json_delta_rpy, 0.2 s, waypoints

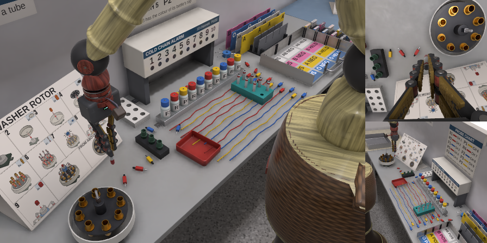R 614 187 207, 0 -2 -100, 35 94 -2, 9. Base. Camera 175 729 871, 29 -70 -65, -93 -38 0

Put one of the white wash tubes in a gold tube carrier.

{"arm": {"position": {"x": 19.4, "y": 61.7, "z": 0.0}, "rotation": {"roll": 0.2, "pitch": 0.1, "yaw": 0.3}, "grip": 0.00}, "base": {"forward": 0.4, "left": -0.6, "turn_left": 0.0}}
